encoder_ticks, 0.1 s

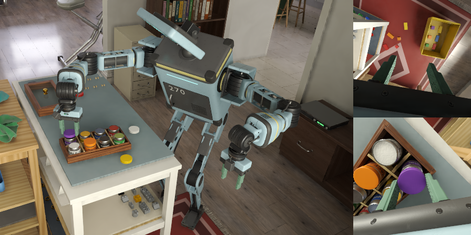R joints 122 37 -88 66 -89 92 6, 642 -295 94, 1 2 -100, 40 -92 -2, 52. L joints 133 61 -99 85 96 -92 5, 549 435 117, 0 0 -100, 32 95 -1, 62. Torso joints 348. Base. Camera 1647 701 1072, -76 -37 -53, -48 87 9
3441,2464,1047,2803,1031,3096,2120,52,3563,2746,918,3017,3140,1003,2104,62,348,0,0,2048

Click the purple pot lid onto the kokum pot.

3431,2464,1045,2805,1027,3086,2120,42,3563,2746,918,3016,3140,1003,2104,62,348,0,0,2048
